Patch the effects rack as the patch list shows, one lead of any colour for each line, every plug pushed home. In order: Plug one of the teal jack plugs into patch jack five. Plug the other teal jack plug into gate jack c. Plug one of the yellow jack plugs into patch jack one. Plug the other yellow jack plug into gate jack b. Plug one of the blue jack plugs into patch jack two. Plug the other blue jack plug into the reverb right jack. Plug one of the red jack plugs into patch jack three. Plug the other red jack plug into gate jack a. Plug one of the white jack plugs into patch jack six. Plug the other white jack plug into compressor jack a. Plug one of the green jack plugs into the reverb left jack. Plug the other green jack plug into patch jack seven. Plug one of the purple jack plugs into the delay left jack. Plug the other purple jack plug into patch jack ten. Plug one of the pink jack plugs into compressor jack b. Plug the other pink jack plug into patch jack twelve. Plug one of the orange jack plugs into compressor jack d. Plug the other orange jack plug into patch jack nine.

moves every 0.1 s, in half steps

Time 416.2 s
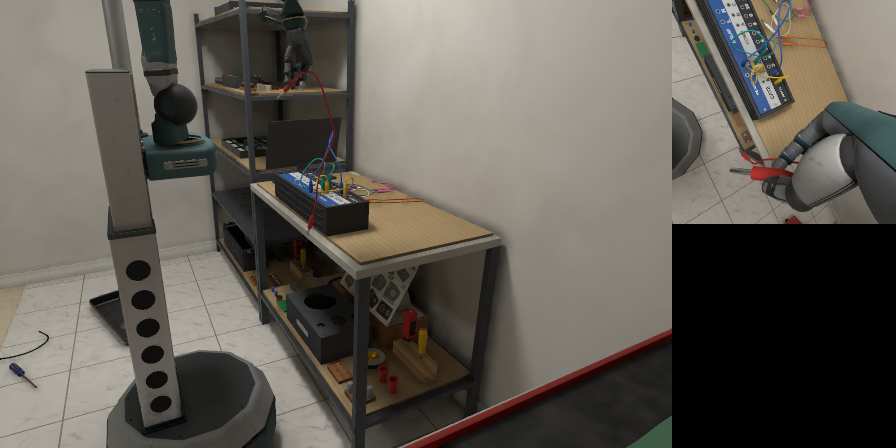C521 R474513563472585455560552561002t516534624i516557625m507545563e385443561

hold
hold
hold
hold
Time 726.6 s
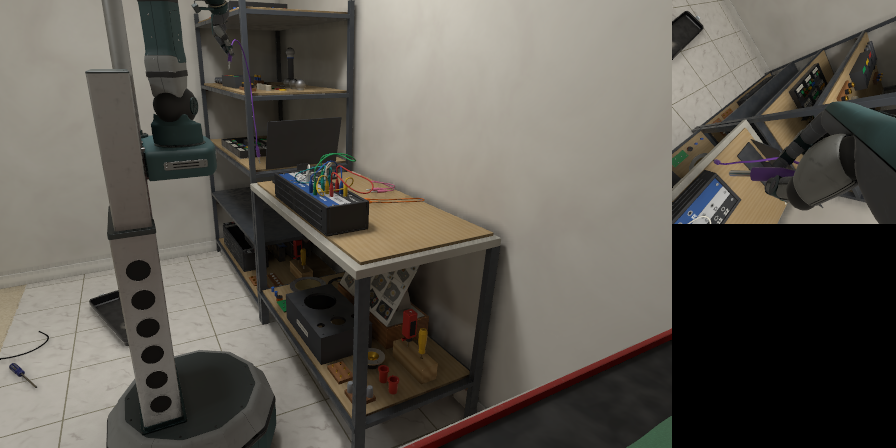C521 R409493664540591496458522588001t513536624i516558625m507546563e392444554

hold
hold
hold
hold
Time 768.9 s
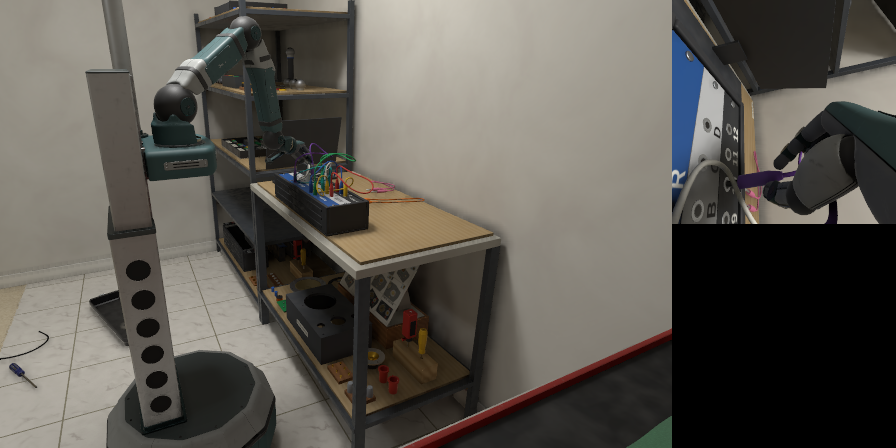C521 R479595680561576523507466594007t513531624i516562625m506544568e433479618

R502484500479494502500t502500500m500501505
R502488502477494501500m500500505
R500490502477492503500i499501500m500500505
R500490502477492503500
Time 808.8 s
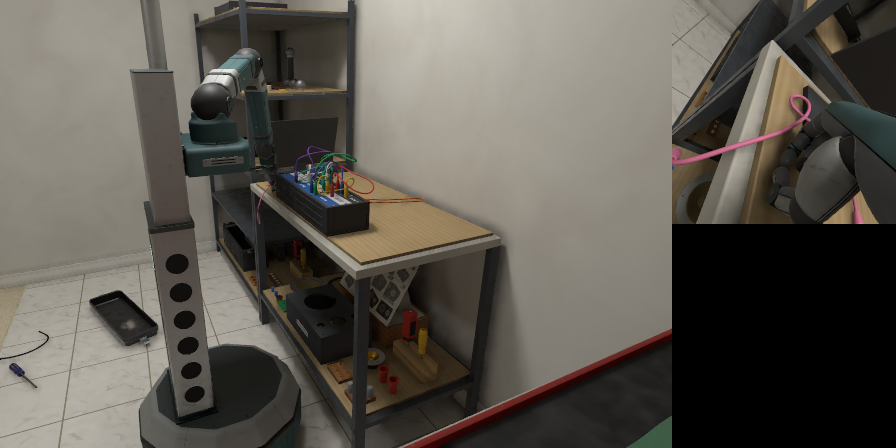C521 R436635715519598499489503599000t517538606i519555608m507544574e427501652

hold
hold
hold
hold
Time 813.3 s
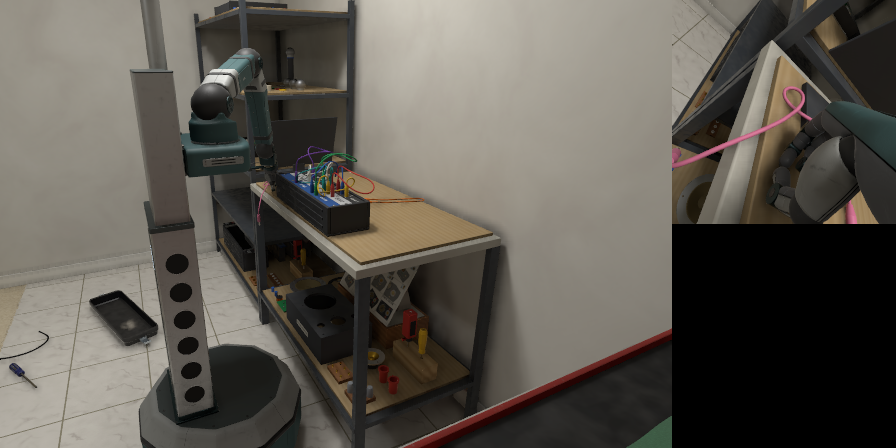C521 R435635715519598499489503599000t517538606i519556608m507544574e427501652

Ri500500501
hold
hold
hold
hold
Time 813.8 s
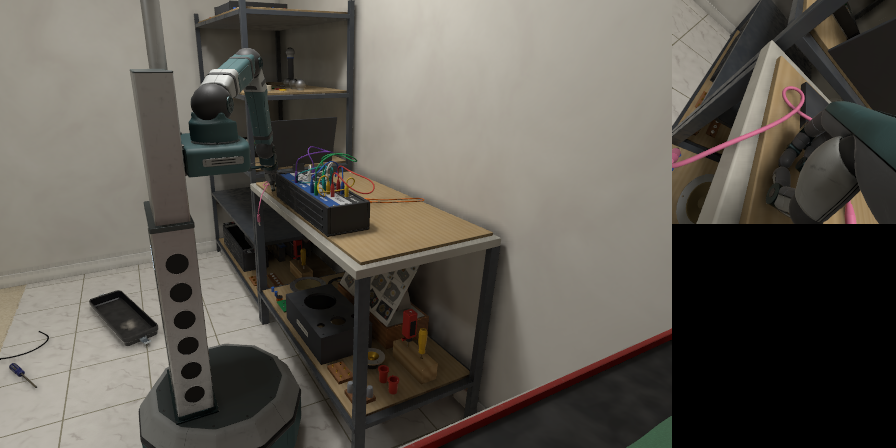C521 R436635715519598499489503599000t517538606i519555608m507544574e427501652

hold
hold
hold
Ri499501500
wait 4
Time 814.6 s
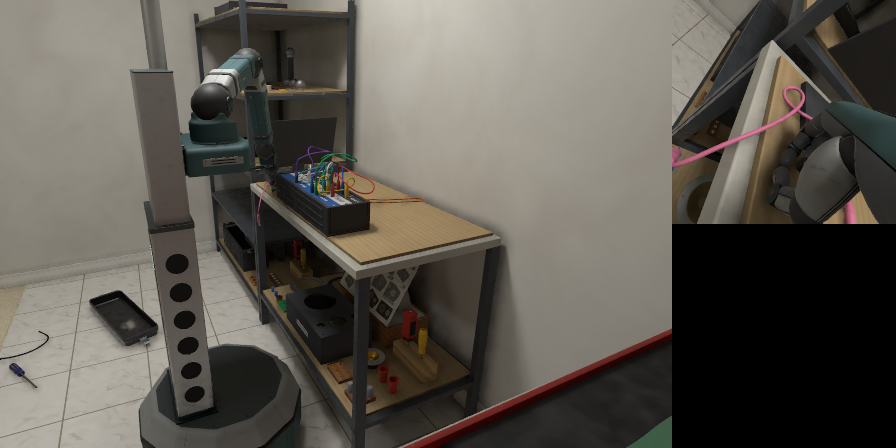C521 R436635715519598499489503599000t517538606i519556608m507544574e427501652

hold
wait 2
R500478500t501497500i499505501
R500458500
R500462500t500497500i499503500
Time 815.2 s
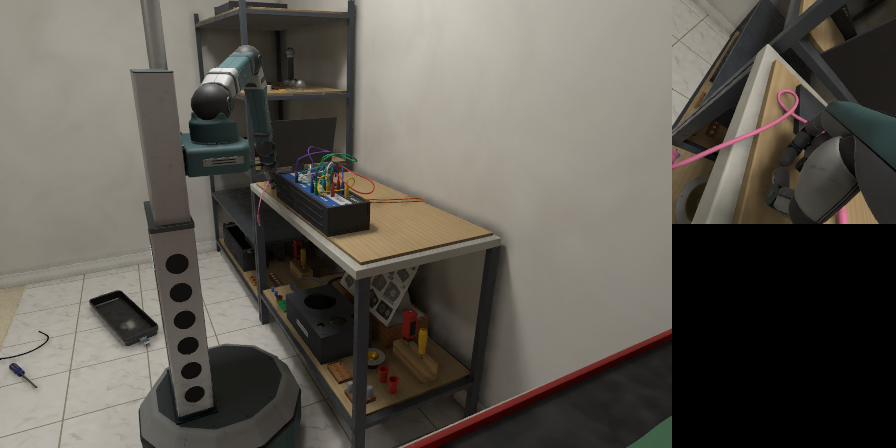C521 R435631715519598499489503599000t518537607i518559609m507544574e427498651

Ri500500499
hold
hold
B499500500
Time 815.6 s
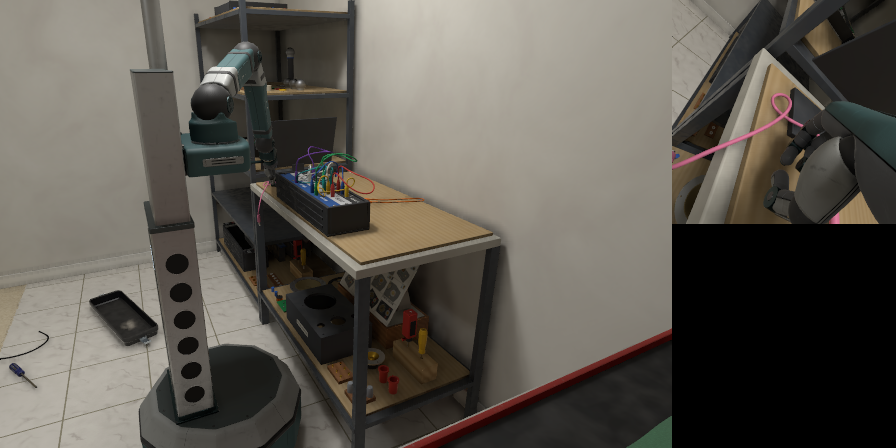C521 R435630715519598499489503599002t517535607i518559608m507544574e427496651

B490500500
B475500500
B460500500
B452500500
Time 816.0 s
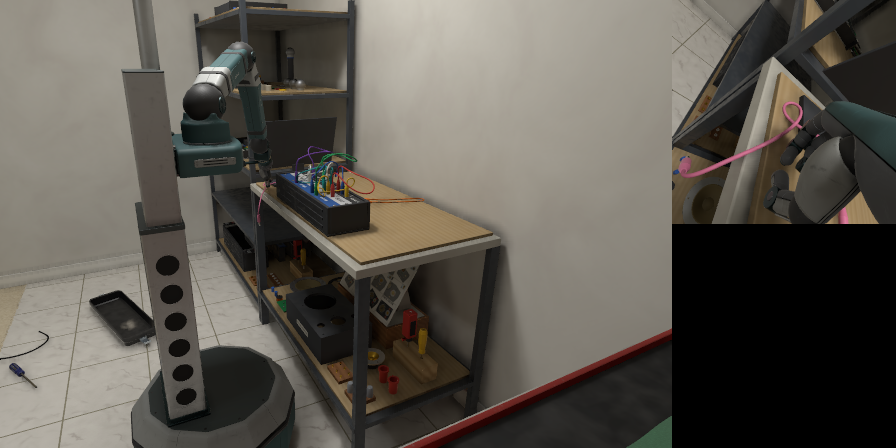C521 R428630711519598499489503599002t517535607i518559608m507544574e419496647

B452500500
B461500500
B478500500
hold
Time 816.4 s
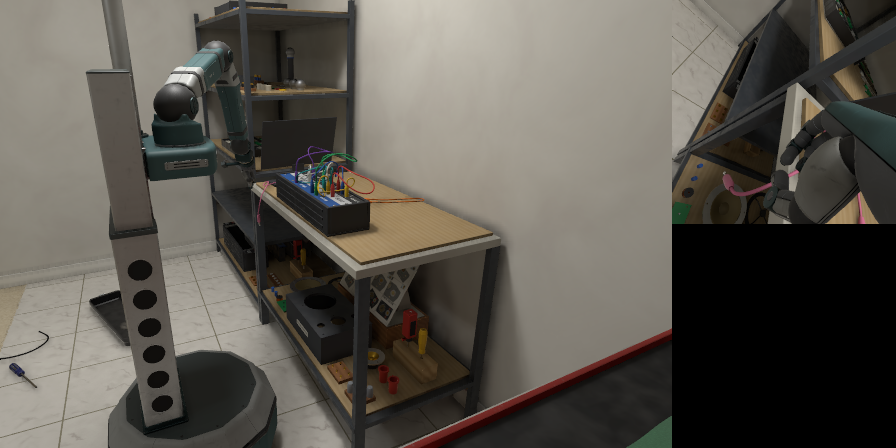C521 R413629704519598499489503599002t517535607i518559608m507544574e405496640

hold
hold
hold
hold
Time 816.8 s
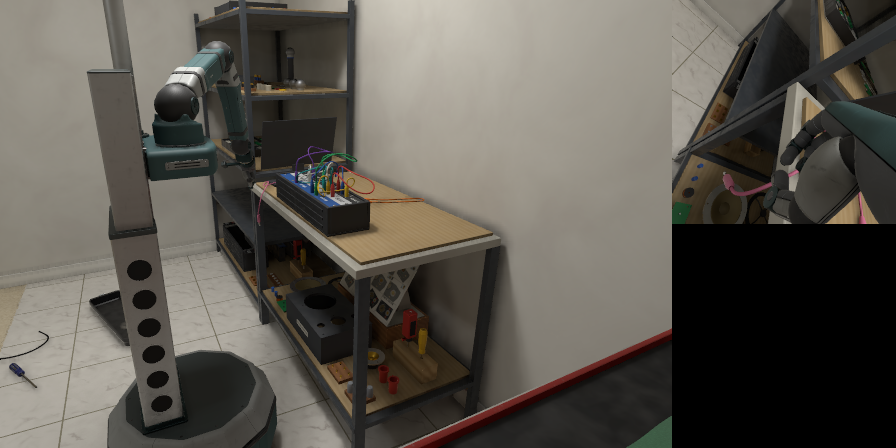C521 R414630705519598499489503599002t517535607i518559608m507544574e405496640

R502500500
hold
hold
R500504500503496497500t500499500i500501500
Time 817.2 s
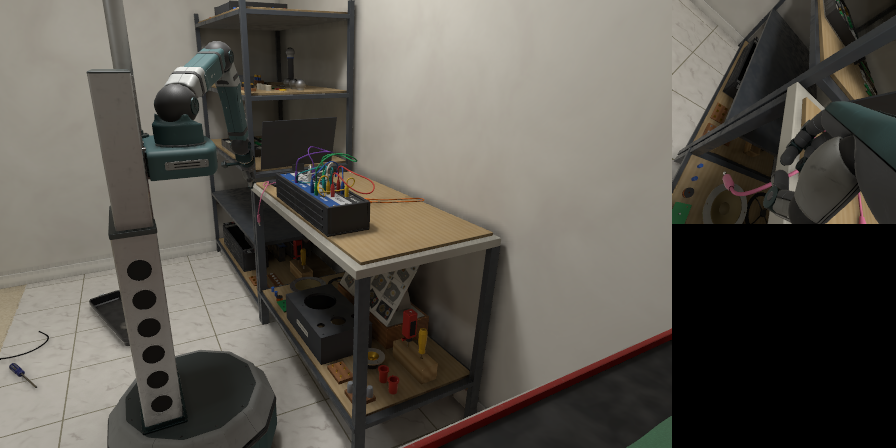C521 R414630705519598499489503599002t517535607i518559608m507544574e405496640

R504524499512478482500t500490501i499509500
R509546498520460463500
R509558498527450451500
R508560500528452445500t500497499
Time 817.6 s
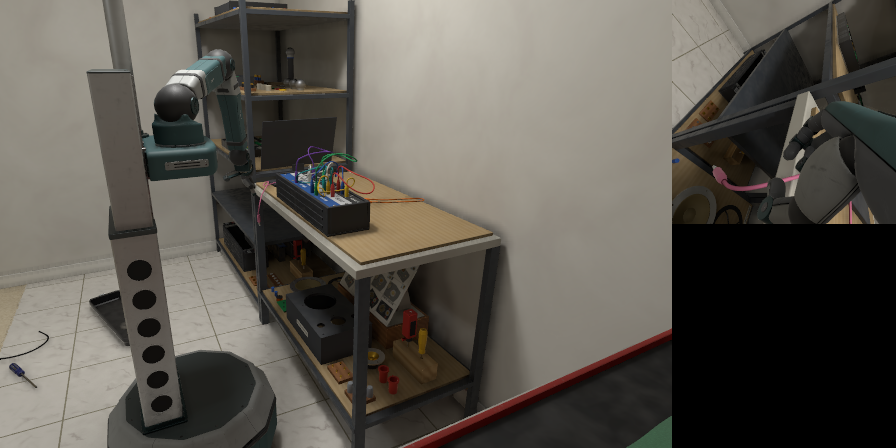C521 R415635705534593513471497596014t517527607i517567608m507544574e405505643

R509562498529454443500
R509558498526460444500
R507536497518476463500
R502512498
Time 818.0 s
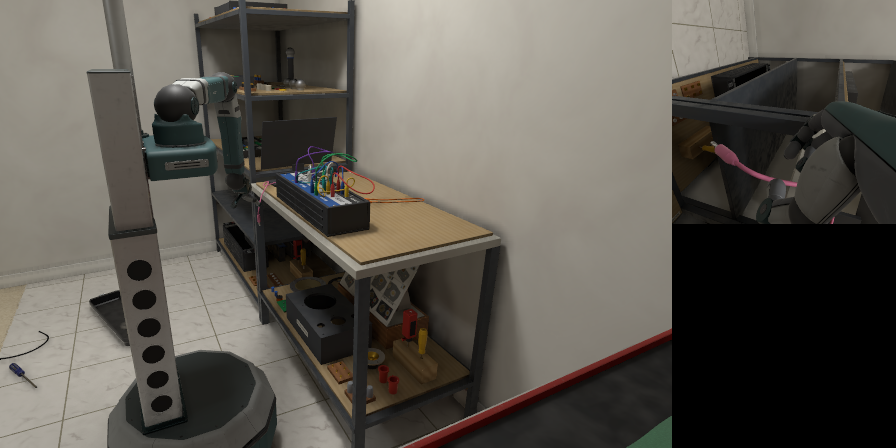C521 R418647706558568544442497581016t517525606i517568608m507544574e405522646

R500500500503498497500
hold
hold
R510512508500502500500
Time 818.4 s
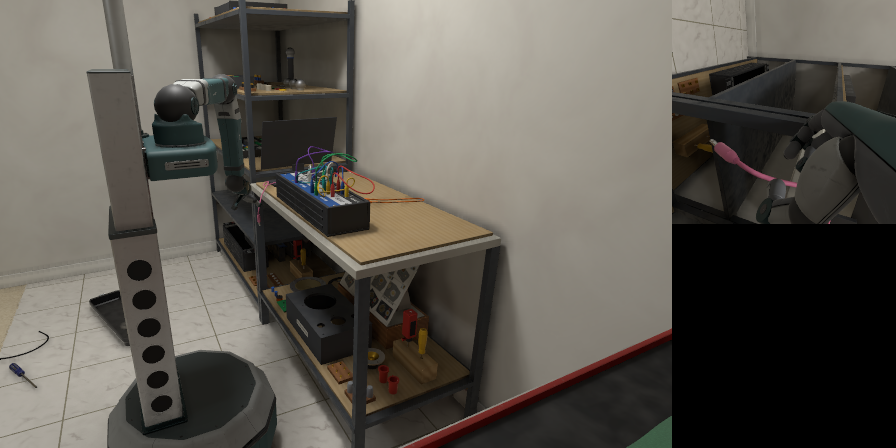C521 R418647706559566546441497580016t517525606i517568608m507544574e405523646

R519524516500504500500
R523528517
R523526517500504500500
R521524515500504500500
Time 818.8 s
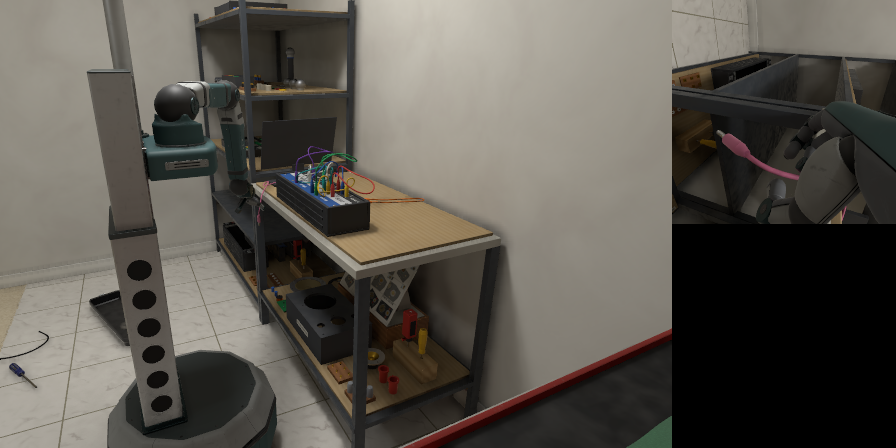C521 R422652709560566544443497582016t517525606i517568608m507544574e407528646

R519520514500504502500
R512512509
hold
hold
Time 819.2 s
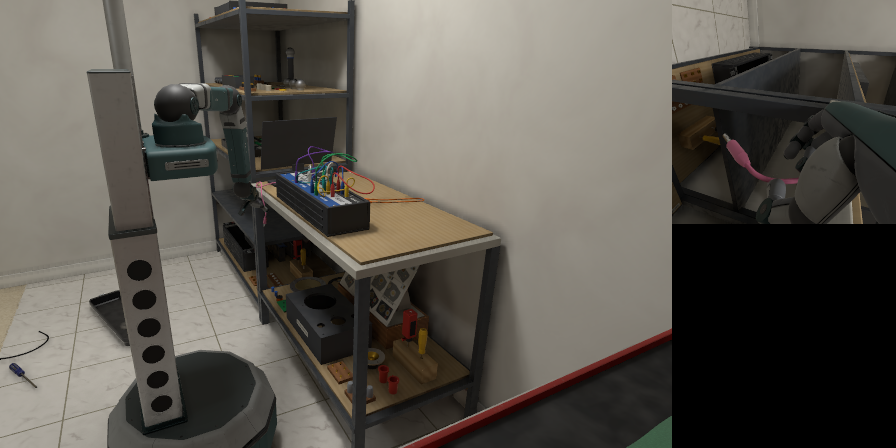C521 R425655711561567543444497583016t517525606i517568608m507544574e408532646

Rt500505500i500495500
hold
hold
Ri501495500
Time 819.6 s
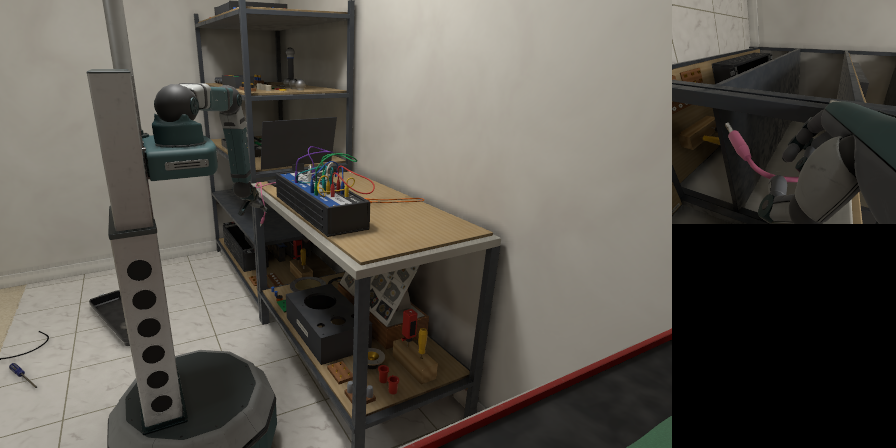C521 R425655711561567543444497583010t517529606i518564608m507544574e408532646

Rt500502500i501495500
Ri501495500
Rt500503500i500495500
Rt500504500i500495500
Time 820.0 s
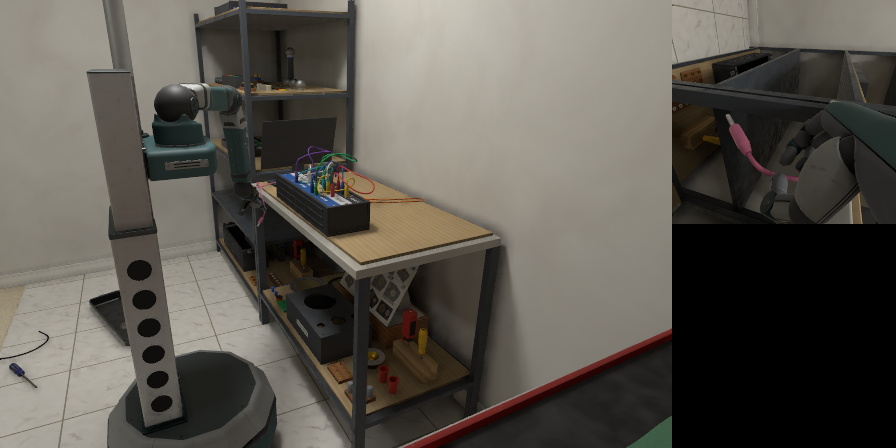C521 R425655711561567543444497583005t517531607i519558608m507544574e408532646

Rt500504500i500495500
Rt500504500i501495500
Rt500504499i501495499
Ri501495499
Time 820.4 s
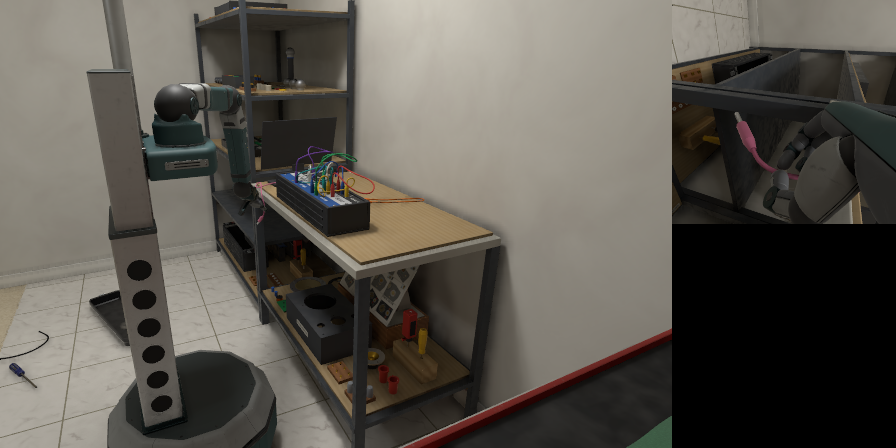C521 R425655711561567543444497583000t518535607i519553608m507544574e408532646

Rt500504500i500495499
Ri500496499
Rt500502499
Rt501504497i501496497
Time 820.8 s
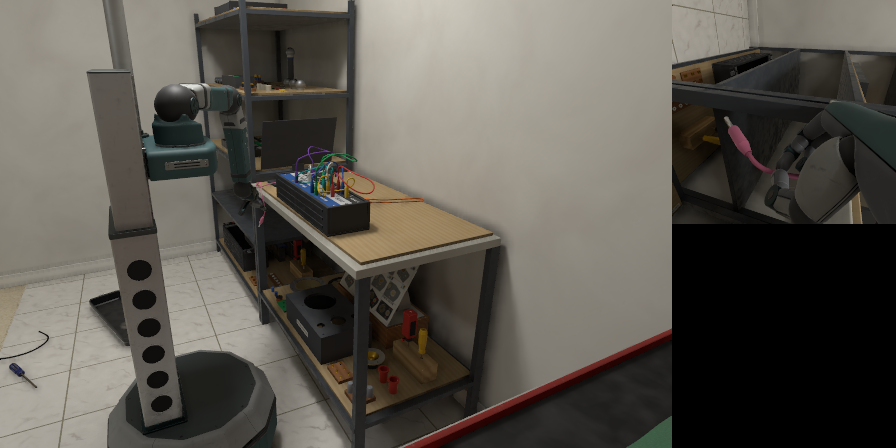C521 R425655711561567543444497583000t517536608i519551609m507544574e408532646

Rt501507496i501494496m500500497
Rt501510495i502492495
Rm500500497
Rt501509495m500500497
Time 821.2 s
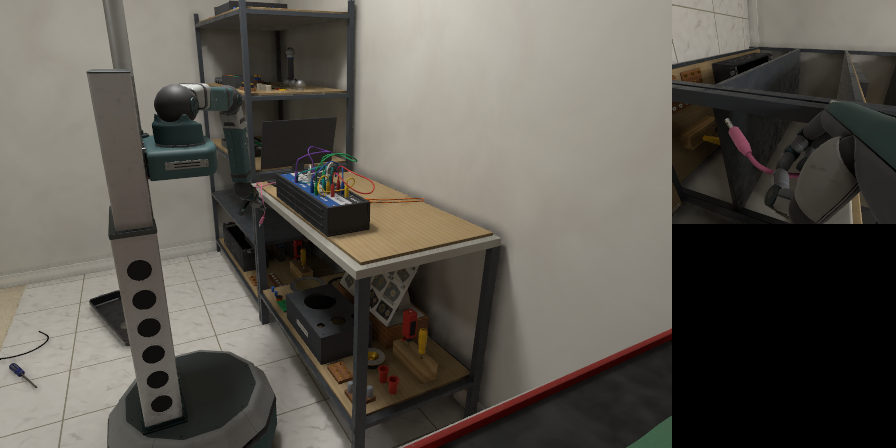C521 R425655711561567543444497583000t517536607i519550608m507544571e408532646

Rm500500497
Rm500500497
Rm500500497
Rm500500497
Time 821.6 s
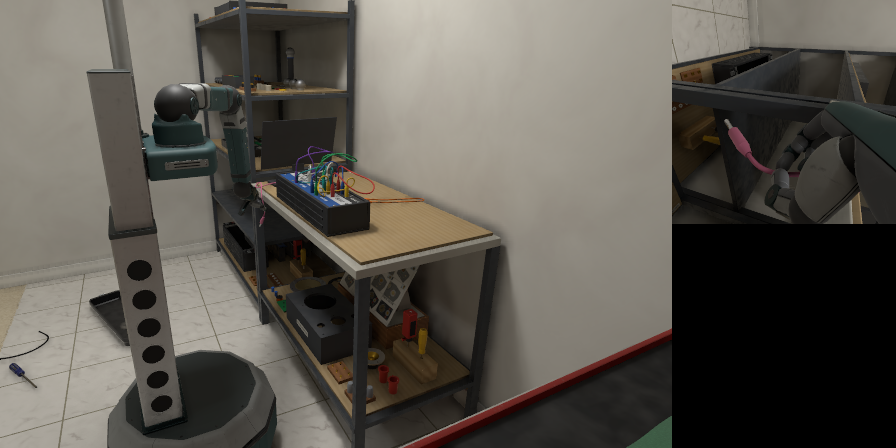C521 R425655711561567543444497583000t517536607i519550608m507544568e408532646

R500498500m500500497
R495478495500500502500m500500497
R490454492497500503500m500500497
R488436489497502505500m500501498
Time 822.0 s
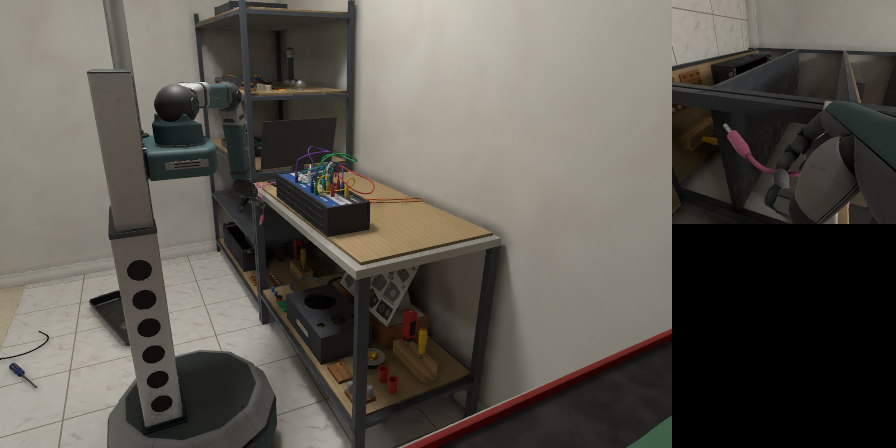C521 R424652711560568543444497583000t517536607i519550608m507544565e408527646

R488430487496502507500
R493426484494504509500
R498422483494508511500t501509495i502492494
R502416480493510513500
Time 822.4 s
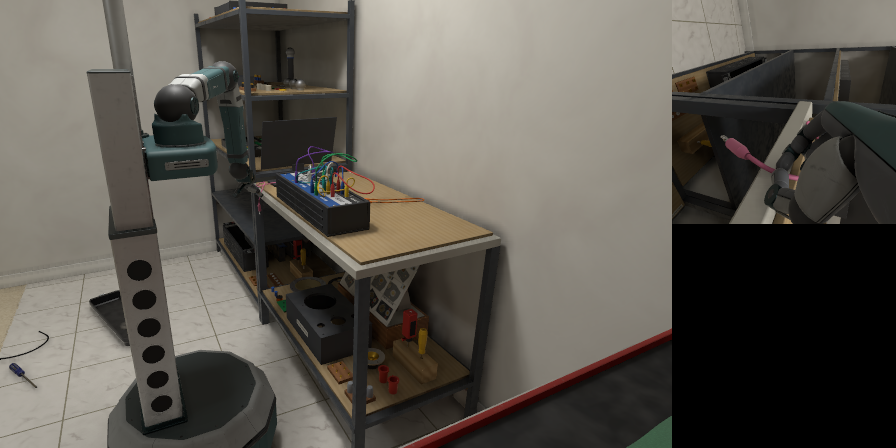C521 R422638708557572539446497584000t518537607i519550608m507545563e407510644

R505414478493510515500
R509410479491512514500
R512408480493512513500
R518404483493514513500
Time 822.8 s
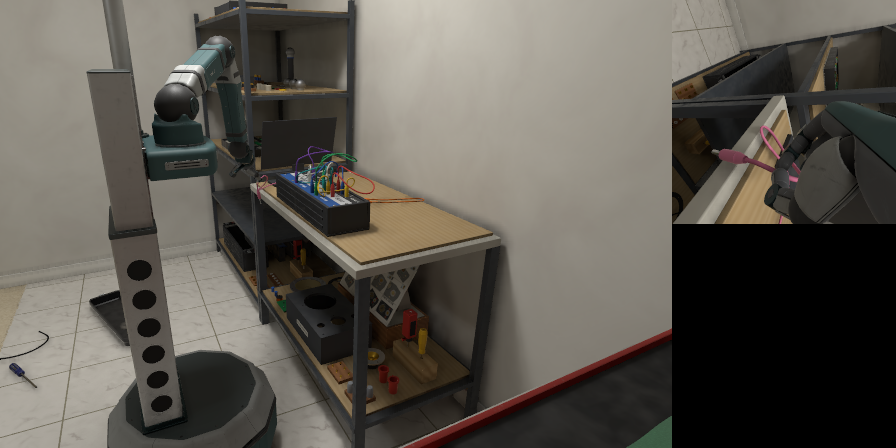C521 R423618703552580530454496589000t518537607i519550608m507545563e407490637

R521402486495514513500
R525402489496516511500
R528402492496516511500
R533402497496516511500
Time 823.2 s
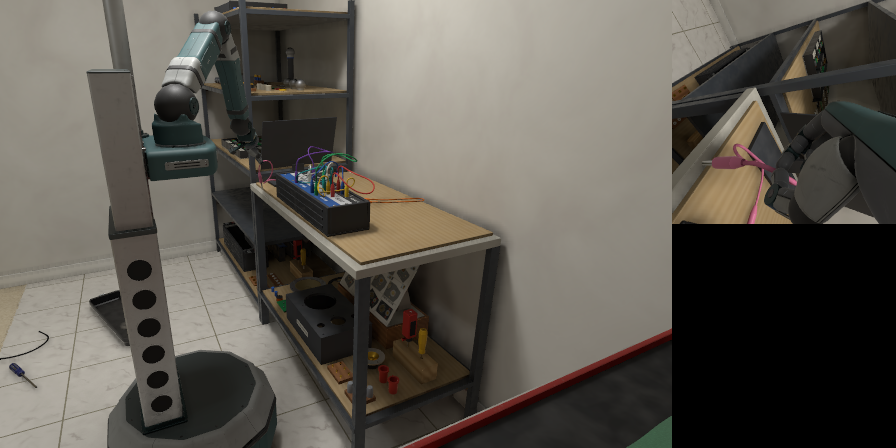C521 R427598700547585522464496593000t518537607i519550608m507545563e407473625

R538404502496516509500
R545406510496516507500
R552408517496514507500
R556412526499514506500
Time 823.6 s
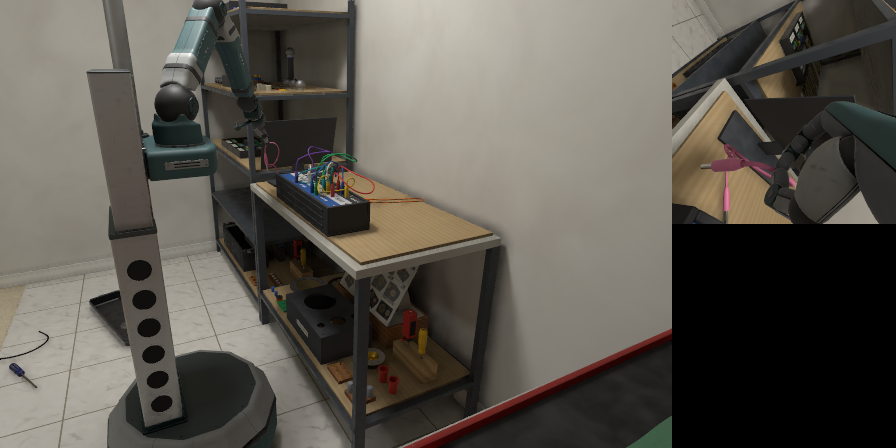C521 R435579702544589515475496597000t518537607i519550608m507545563e408463614

R559418529499514506500
R561420532499514506500
R563420532499514504500
R565422532499512504500
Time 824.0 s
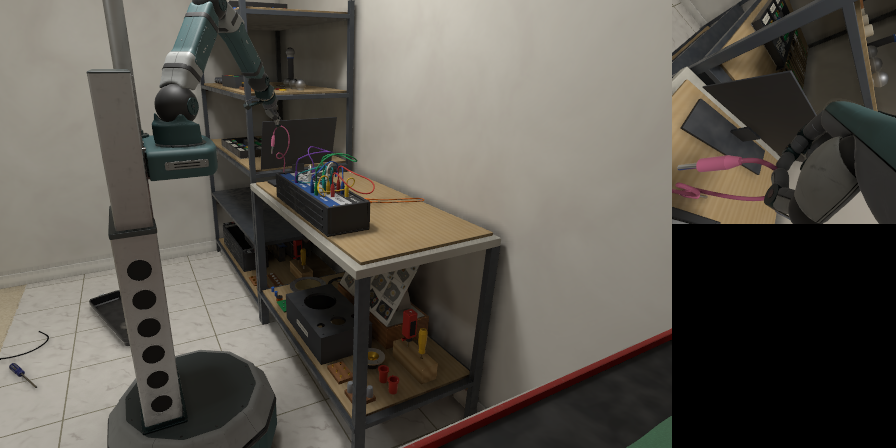C521 R447562708541590510485496599000t518537607i519550608m507545563e410460609

R567424531500512502500
R569428531500512502500
R569428531502512502500
R571432532502512502500
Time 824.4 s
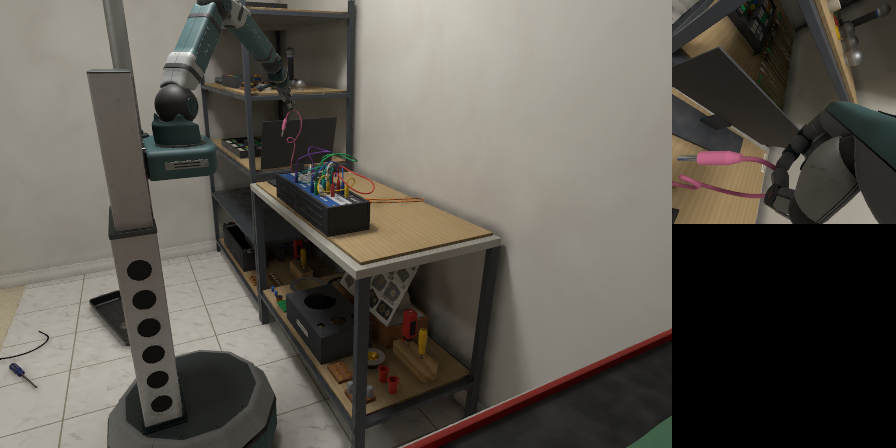C521 R460547715540591506493496600000t518537607i519550608m507545563e414461609

R571432532502512502500
R573436530500512502500
R574436528500512502500
R577440523500512502500
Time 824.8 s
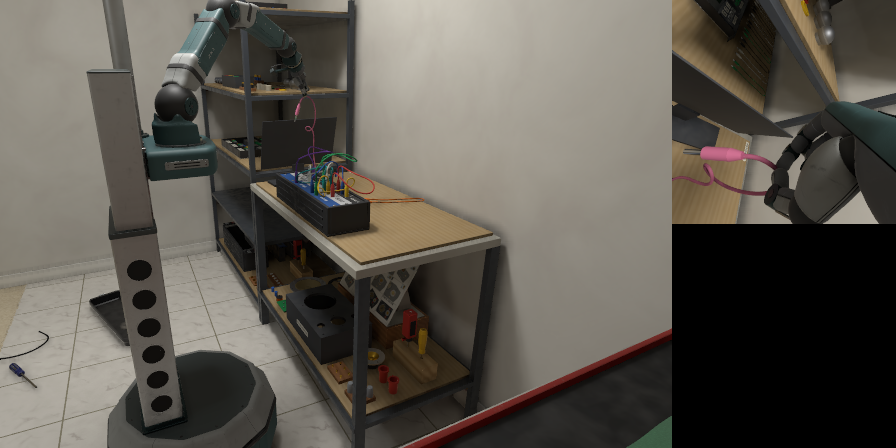C521 R475534721538592503502497600000t518537607i519550608m507545563e419466613

R580444517502512500500
R585454506502512498500
R586460498500512498500
R586466492500512500500
